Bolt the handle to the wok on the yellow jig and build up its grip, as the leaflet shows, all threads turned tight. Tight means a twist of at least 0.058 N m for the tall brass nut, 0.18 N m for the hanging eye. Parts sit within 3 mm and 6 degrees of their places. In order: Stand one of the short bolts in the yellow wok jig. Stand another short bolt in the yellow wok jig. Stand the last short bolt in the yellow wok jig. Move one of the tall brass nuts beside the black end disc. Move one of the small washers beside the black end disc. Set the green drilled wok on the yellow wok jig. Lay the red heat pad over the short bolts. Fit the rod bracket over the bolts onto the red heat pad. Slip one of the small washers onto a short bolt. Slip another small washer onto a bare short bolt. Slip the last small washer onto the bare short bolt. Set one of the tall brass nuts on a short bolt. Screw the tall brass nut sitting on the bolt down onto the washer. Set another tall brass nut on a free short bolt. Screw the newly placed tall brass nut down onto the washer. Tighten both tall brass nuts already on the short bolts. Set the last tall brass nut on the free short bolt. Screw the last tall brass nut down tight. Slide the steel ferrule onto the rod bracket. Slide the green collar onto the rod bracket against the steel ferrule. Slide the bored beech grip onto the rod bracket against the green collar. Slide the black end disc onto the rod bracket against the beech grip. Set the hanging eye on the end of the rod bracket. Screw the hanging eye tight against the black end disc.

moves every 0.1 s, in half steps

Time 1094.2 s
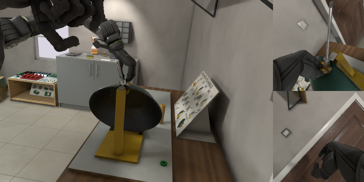C519 R483510320563577491576436489011t514523591i514556592m505536562r492534555l483533550e384526285 L491559443500600500410500544002t512468605i518451607m504455605r489460602l476459592e422503511

hold
hold
Lt502494499
Li499507498
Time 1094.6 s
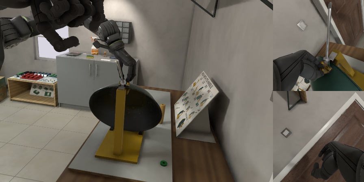C519 R483510320563577491576436489011t514523591i514556592m505536562r492534555l483533550e384526285 L491559443500600500411501545003t512469604i518451606m504455605r489460602l476459592e421503511

hold
Lt501497499i500504499
L498498501501500502500t500500499i500501500
L498496501t500501500i500499500m500499500r500499500l500499500
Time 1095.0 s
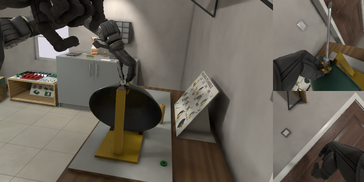C519 R483510320563577491576436489011t514523591i514556592m505536562r492534555l483533550e384526285 L491559444500600500411500545004t512469605i518451607m504455605r489460602l476459592e421503511

L497490502t500502500m500498500r500498500l500498500
L497486502500498500500t500503500i500498499m500497500r500497500l500497500
L497484502500494500500t500503500i500497499m500496500r500496500l500496500
L496488501500472500500i500496499r500496500l500496500
